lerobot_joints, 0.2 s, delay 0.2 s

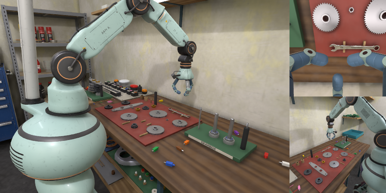R joints 23 39 84 2 52 -70, 521 -232 962, 0 -1 -100, 71 71 -1, 34, tips 0 -26 133, 21 13 133, -22 12 132. Torso joints 305. Base. Camera -362 -630 1246, 76 58 -30, 61 -79 1
{"j1.pos": 23.5, "j2.pos": 39.0, "j3.pos": 83.9, "j4.pos": 2.0, "j5.pos": 52.0, "j6.pos": -69.7, "grip.pos": 24, "thumb_x.pos": 0.0, "thumb_y.pos": -25.5, "thumb_z.pos": 132.9, "index_x.pos": 21.3, "index_y.pos": 12.7, "index_z.pos": 132.6, "middle_x.pos": -21.5, "middle_y.pos": 12.3, "middle_z.pos": 132.3, "t1.pos": 305.4, "forward.pos": 0.0, "left.pos": 0.0, "turn_left.pos": 0.0}

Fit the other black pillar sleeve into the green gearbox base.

{"j1.pos": 13.4, "j2.pos": 40.4, "j3.pos": 82.4, "j4.pos": 1.3, "j5.pos": 51.7, "j6.pos": -59.2, "grip.pos": 24, "thumb_x.pos": 0.0, "thumb_y.pos": -26.1, "thumb_z.pos": 132.7, "index_x.pos": 22.1, "index_y.pos": 13.0, "index_z.pos": 132.4, "middle_x.pos": -21.8, "middle_y.pos": 12.3, "middle_z.pos": 132.3, "t1.pos": 305.4, "forward.pos": -0.1, "left.pos": -0.1, "turn_left.pos": 0.0}
